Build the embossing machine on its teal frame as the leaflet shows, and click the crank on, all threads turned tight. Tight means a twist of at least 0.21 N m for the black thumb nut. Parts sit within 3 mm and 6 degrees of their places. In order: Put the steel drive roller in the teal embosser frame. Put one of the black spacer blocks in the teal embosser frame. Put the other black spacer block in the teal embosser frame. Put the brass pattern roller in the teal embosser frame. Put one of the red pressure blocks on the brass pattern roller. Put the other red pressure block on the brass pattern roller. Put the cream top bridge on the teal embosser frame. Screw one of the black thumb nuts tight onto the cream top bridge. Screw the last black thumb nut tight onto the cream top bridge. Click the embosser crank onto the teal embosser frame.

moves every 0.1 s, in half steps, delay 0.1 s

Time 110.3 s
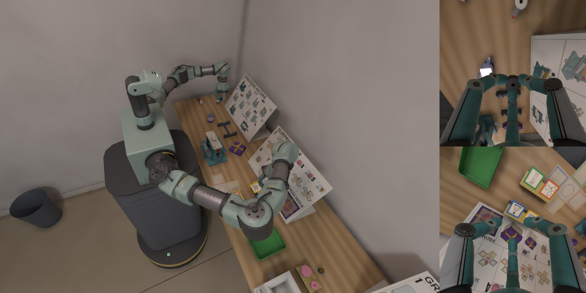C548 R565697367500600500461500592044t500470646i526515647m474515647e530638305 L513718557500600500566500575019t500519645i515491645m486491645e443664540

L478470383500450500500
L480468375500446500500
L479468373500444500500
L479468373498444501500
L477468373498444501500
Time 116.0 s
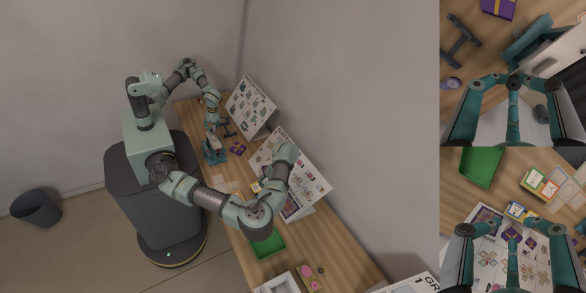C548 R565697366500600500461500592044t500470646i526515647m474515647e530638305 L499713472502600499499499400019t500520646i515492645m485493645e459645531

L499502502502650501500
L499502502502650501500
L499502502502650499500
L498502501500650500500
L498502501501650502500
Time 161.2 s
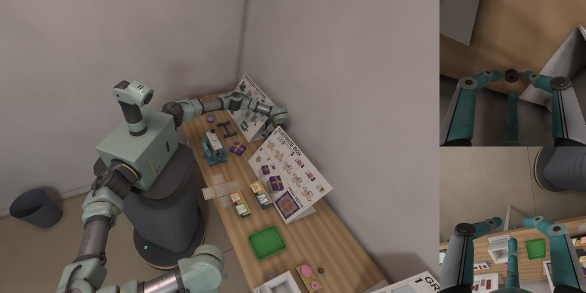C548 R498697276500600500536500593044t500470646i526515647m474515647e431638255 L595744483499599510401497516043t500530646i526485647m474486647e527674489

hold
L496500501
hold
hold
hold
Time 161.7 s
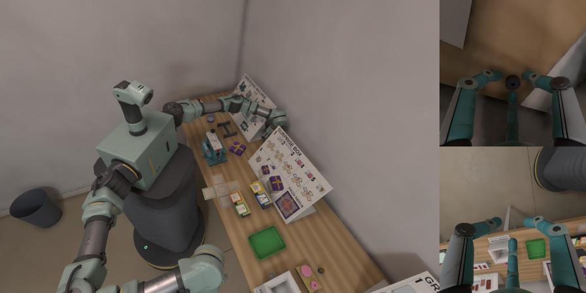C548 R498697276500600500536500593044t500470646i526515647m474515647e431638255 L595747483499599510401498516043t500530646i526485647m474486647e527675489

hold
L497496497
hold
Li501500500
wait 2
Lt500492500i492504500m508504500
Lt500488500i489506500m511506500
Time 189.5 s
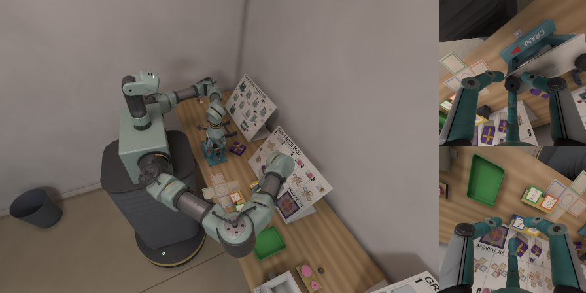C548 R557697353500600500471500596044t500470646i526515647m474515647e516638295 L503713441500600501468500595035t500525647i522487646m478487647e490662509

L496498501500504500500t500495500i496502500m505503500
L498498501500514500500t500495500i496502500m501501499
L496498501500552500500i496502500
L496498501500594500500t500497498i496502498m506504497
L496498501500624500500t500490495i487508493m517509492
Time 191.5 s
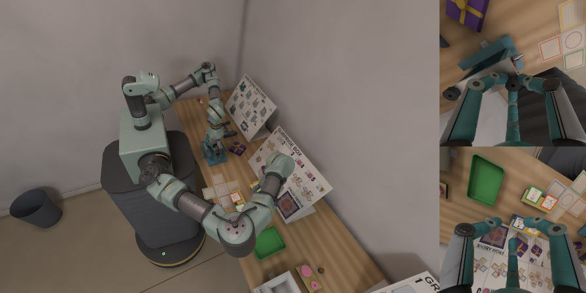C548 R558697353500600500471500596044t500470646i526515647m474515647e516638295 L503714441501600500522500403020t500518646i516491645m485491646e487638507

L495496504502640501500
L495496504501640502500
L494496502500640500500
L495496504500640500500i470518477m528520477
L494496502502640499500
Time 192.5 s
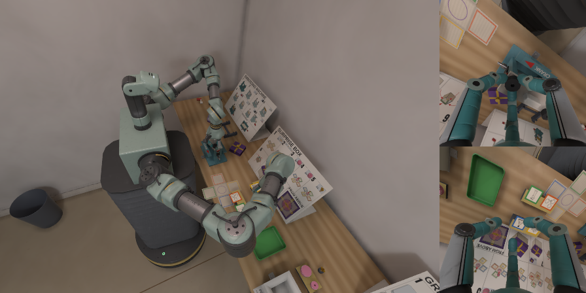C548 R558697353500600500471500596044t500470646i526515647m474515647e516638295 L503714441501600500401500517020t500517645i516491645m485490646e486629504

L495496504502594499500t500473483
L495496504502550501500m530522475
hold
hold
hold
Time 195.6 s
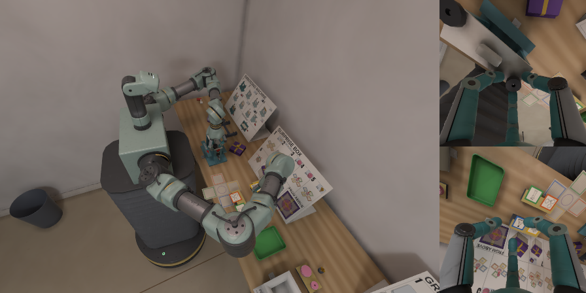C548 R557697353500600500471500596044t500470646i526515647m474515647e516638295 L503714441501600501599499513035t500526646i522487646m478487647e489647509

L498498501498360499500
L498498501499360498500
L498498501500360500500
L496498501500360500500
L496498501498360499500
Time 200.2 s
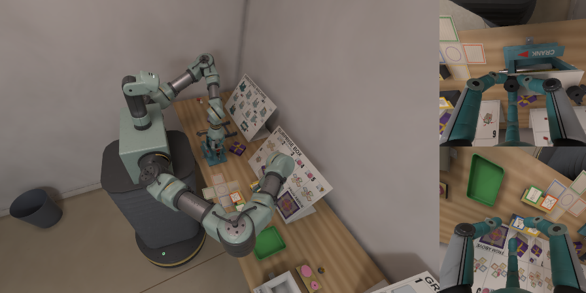C548 R558697353500600500471500596044t500470646i526515647m474515647e516638295 L503714441500600501429500571019t500517645i517491646m485491645e486627503

Lt500478487i468518475m532514477
Lt500483490i473515481m526510483
Lt500482490i471516480m528511482
Lt500485492i476513485m523510486
L496496501500498500500t500495498i491505496m509504496
Lt500501500i501500500m499500500
L496496501500496500500t500502500i501499500m499499500
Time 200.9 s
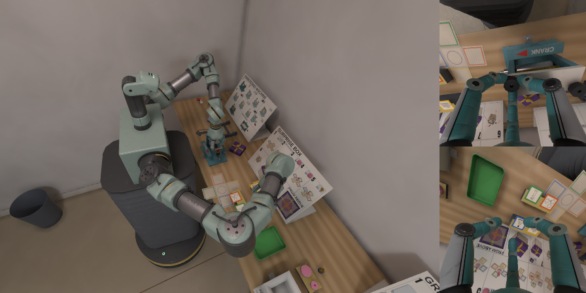C548 R558697353500600500471500596044t500470646i526515647m474515647e516638295 L503714441501600501430500572021t500517645i517490646m484491646e486626503

L496498501500486500500t500503500i502499500m498499500
L496498501500448500500t500503500i502499500m498499500
L498498501500404500500i502499500
L498498501499372498500
L498498501499360498500t500502500i502499500m498499500
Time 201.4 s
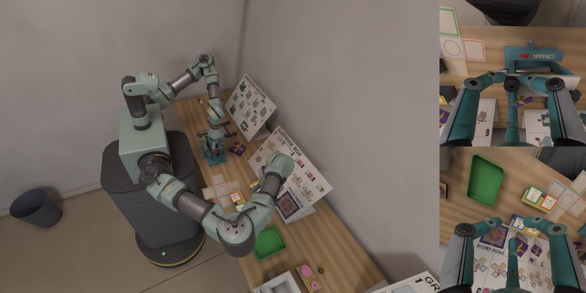C548 R557697353500600500471500596044t500470646i526515647m474515647e516638295 L503714441500600501415500552028t500521645i520489646m481489646e486627503

L498498501499358498500t500503501m498499500
L496498501498356499500t500503501i501499500m498499500
L496498501498356499500m498499500
L497498503499356498500
L497500503500356500500t500501500
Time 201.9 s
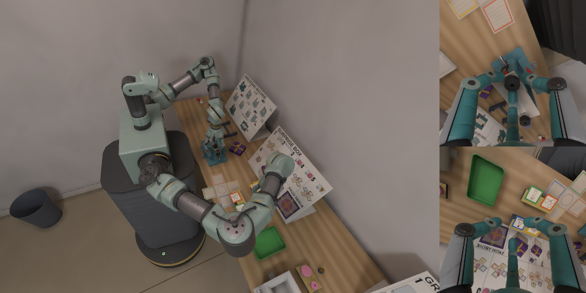C548 R558697353500600500471500596044t500470646i526515647m474515647e516638295 L503714441501600500418501443033t500525646i522488646m480487646e487633505

L497500503500356500500m496500501
L498498501499356498500
L496498501499356498500
L496498501499356498500
L496498501499356498500
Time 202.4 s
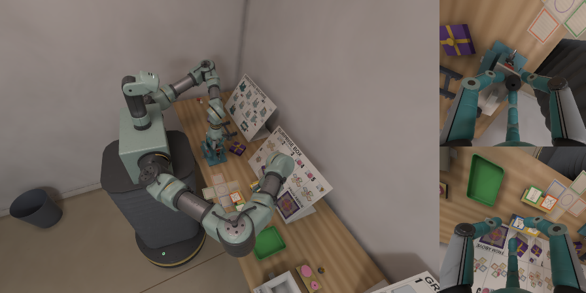C548 R557697353500600500471500596044t500470646i526515647m474515647e516638295 L503714441500600501499501400035t500525646i522487646m477487646e487637507

L498498501499356498500e504524505
L498498501499358498500
L498498501499358498500
L496498501499356498500
L494500502499356498500
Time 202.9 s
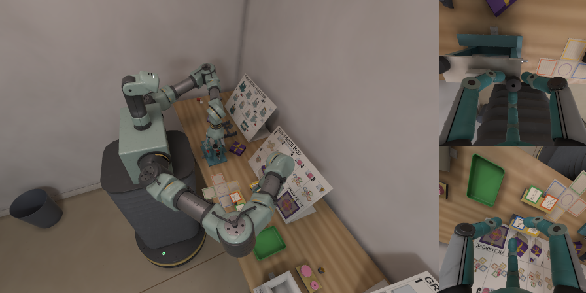C548 R558697353500600500471500596044t500470646i526515647m474515647e516638295 L503714441501600501587500450034t500525646i522489646m477487646e488643508

L495500504498356501500i502496501
L497498503498356499500i501498501
L498498501498356499500
L498498501499356498500
L498498499500364500500i500501500
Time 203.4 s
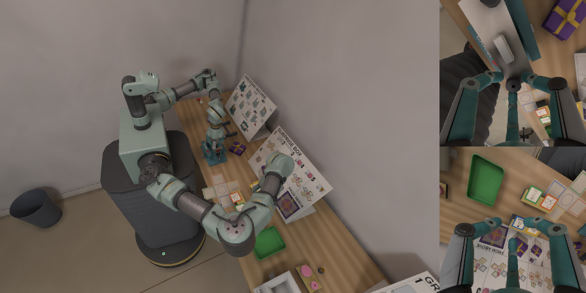C548 R557697353500600500471500596044t500470646i526515647m474515647e516638295 L503714441501600500585499552036t500525646i522486647m477487646e489651510

L496498501500404500500
L496498501500450500500
hold
hold
hold
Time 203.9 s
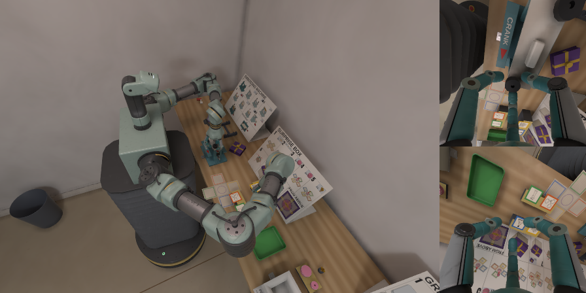C548 R558697353500600500471500596044t500470646i526515647m474515647e516638295 L503714441501600501537499593035t500525646i523487647m477487646e489656510

Lt500497500i496502500m503502500
L498498501500502500500t500496500i495503500m504502500
L498498501500504500500m504502500
L496498501500514500500t500496501i495503500m504502500
L496498501500552500500t500496501m504502500
L496498501500594500500t500496500i499500500m501500500
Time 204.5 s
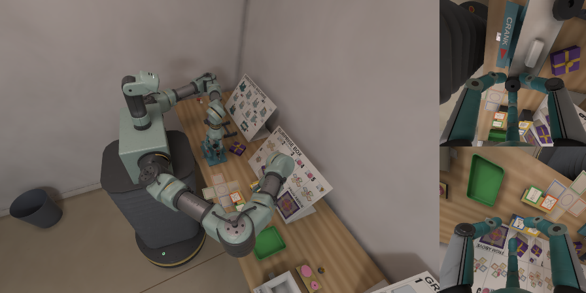C548 R558697353500600500471500596044t500470646i526515647m474515647e516638295 L503714441500600501540499592026t500521646i518490647m481489647e489656509

L497498503500628500500t500493496i490506494m510505495
L496498501500640500500t500485491i479513486m522512487
L496498501501642502500t500480488i474515481m528515481
L498496501500642500500t500477486i471516478m532517477
L496496501500642500500t500473483i467518474m535519472
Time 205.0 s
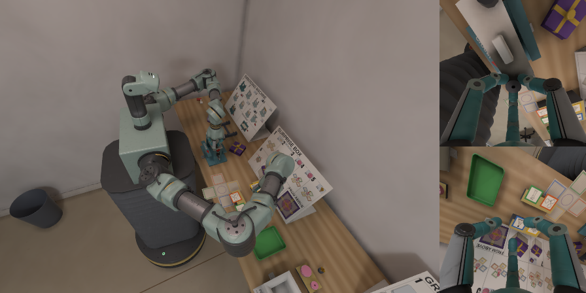C548 R558697353500600500471500596044t500470646i526515647m474515647e516638295 L503714441500600501598500521020t500518645i514493645m483491646e488648509

L496496499500642500500t500472482i466518473m536519471
L494496500502642499500i466518472
L494496500502644501500m537519470
L494496500501644502500
L492496500501640502500i466517472
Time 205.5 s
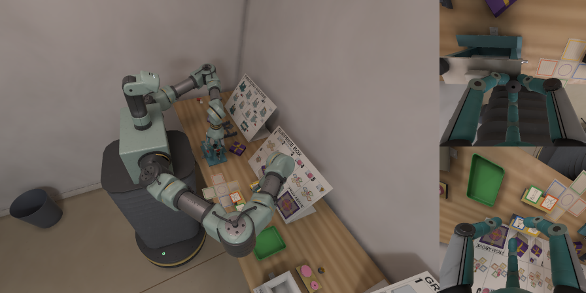C548 R558697353500600500471500596044t500470646i526515647m474515647e516638295 L503714441501600501567500425019t500518645i514494645m483491645e488641508

L492496502500622500500
L492496502500604500500
L492496502501588502500
L492496502501582502500i465516472m535521471
L493496504501580502500
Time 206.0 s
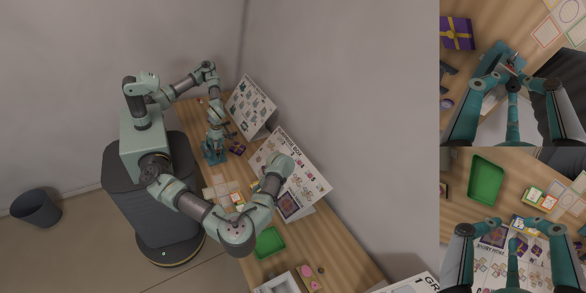C548 R558697352500600500471500596044t500470646i526515647m474515647e516638295 L503715441501600500490500401019t500518645i515494645m484491645e487636506

L493496504500580500500
L491496505500580500500
L491496505502580499500
L493496504502582501500
L493496506502582501500
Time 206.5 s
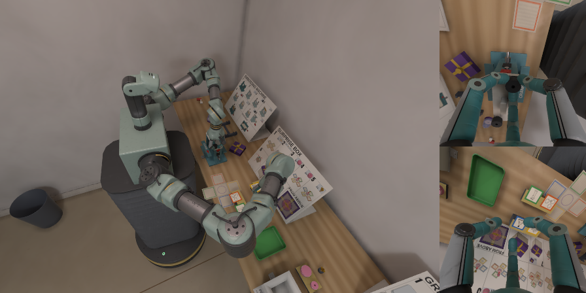C548 R558697352500600500471500596044t500470646i526515647m474515647e516638295 L503715441501600500436501424019t500518645i515493645m483491645e487633505

L493496506501580502500i464515472
L493496506500580500500
L493496506500580500500
L494496508500580500500
L494496508501580502500
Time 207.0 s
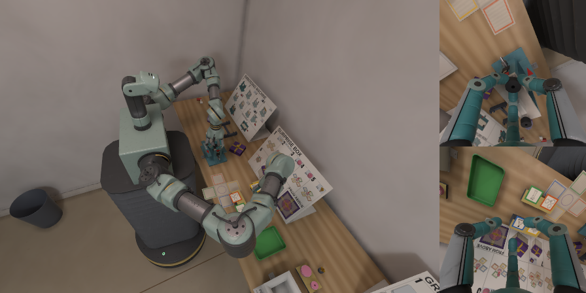C548 R557697352500600500471500596044t500470646i526515647m474515647e516638295 L503715440501600500405501468019t500517645i514493645m483491645e487631505

L496496507502576501500
L496496507502554501500
hold
L496496507500508500500
hold
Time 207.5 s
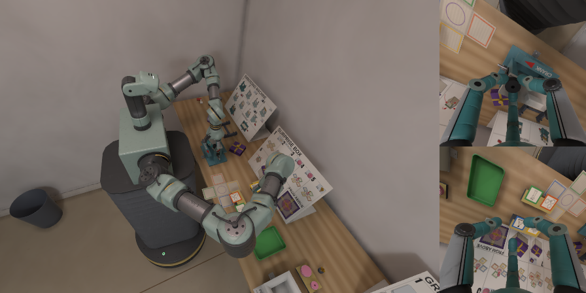C548 R557697352500600500471500596044t500470646i526515647m474515647e516638296 L503715440501600500401501515019t500517645i515492645m483491645e486629504

hold
L496496507502526499500
L496496507502552501500
L496496507502574501500
L498496507501574502500
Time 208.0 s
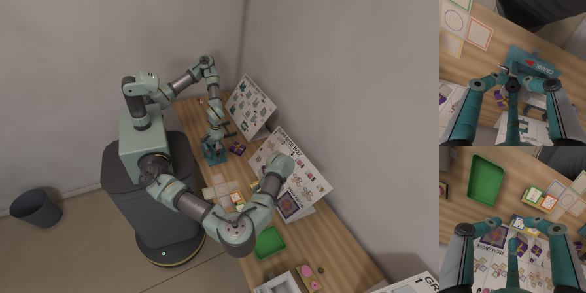C548 R558697352500600500471500596044t500470646i526515647m474515647e516638296 L503715440501600500406501534019t500517645i514492645m483491645e486628503

L498496507500554500500
hold
hold
hold
hold
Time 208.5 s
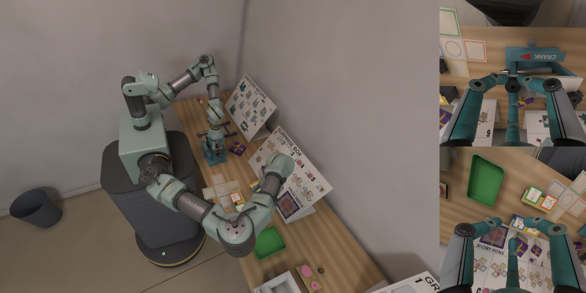C548 R557697353500600500471500596044t500470646i526515647m474515647e516638296 L503715441501600500420501560019t500517645i514492645m483491646e486628503

L498494507t500486493i480509489m521512488
Lt500499500i499500500m501500500
L498494507502494499500t500501500i501499500m499500500
L497494505502486499500t500503500i501499500m498500500
L499496502500452500500t500504499i501499499m497500499e501500498
L499498502500414500500i501499499m497499500
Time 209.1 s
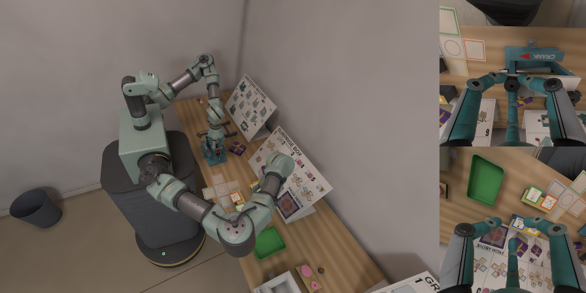C548 R557697353500600500471500596044t500470646i526515647m474515647e516638296 L503714441501600501417500556026t500520645i518489647m481490646e486627503

L498498501500384500500t500501500m498499500
L498498501500374500500i499499499
L498498501499372498500i498500499
L499498502499372498500
L496498501499372498500
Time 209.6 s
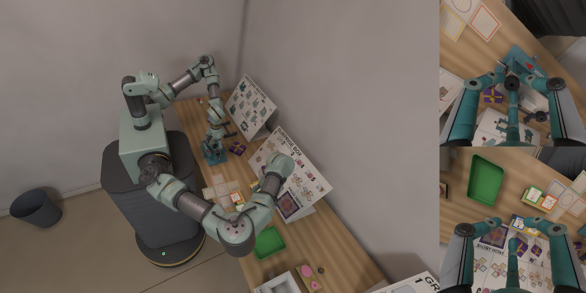C548 R558697353500600500471500596044t500470646i526515647m474515647e516638295 L503714441500600501401500486029t500522645i519489646m479489646e486629504

L496498501499374498500
L494500502499374498500
L495500504499380498500
L497498503499414498500
L498498501498454501500
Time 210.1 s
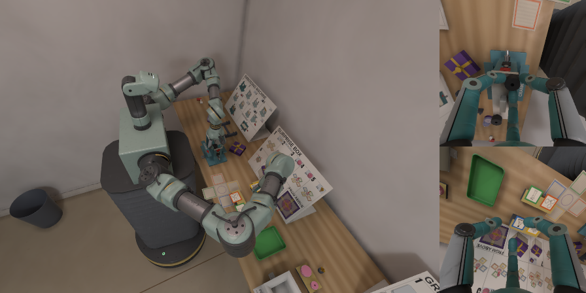C548 R557697353500600500471500596044t500470646i526515647m474515647e516638295 L503714441501600501453501412029t500522645i519489646m479489646e487634506

hold
L498498501
hold
Lt500499501i499501501m503501500
Li498502501
L496498501500502500500t500498501m504501501
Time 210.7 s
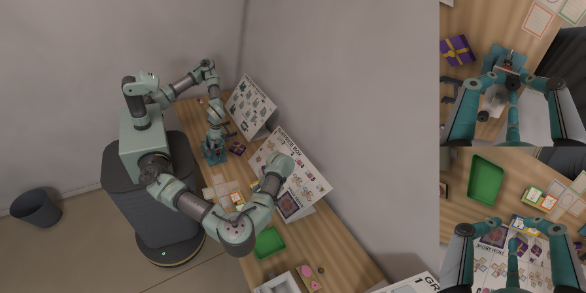C548 R558697353500600500471500596044t500470646i526515647m474515647e516638295 L503714441500600500471500404027t500521646i518489646m480489646e487635506

L496498501500504500500t500497500i501500500m503501500
L496498501500510500500t500501500i501500500m504502500
L496498501500530500500t500491496i487508493m511507494
L497498503500554500500t500483492i476514486m520512487
L498498501500572500500t500480489i473516482m524513483
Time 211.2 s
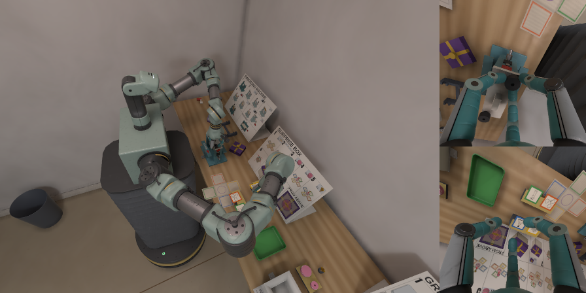C548 R557697353500600500471500596044t500470646i526515647m474515647e516638295 L503714441500600500466500406023t500520646i517489646m484491646e487635506

L496496501500578500500t500479488i473517481m524513483
L496496501500578500500t500476486i471519478m527514480
L496496501500578500500t500480489i475518482m524513484
L496496501500578500500t500478488i474520480m526514482
L496496501500574500500t500476486i471522476m529515478
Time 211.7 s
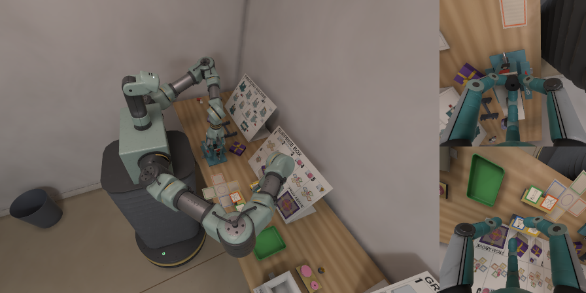C548 R558697353500600500471500596044t500470646i526515647m474515647e516638295 L503714441500600500422500438020t500518645i515489646m485492645e487632505

L494496502500552500500t500473483i468523472m532517474
Lt500476486i471522476m528516479
L494496502500508500500t500473484i468523472m531518475
Lt500472483i466524470m532519473
hold
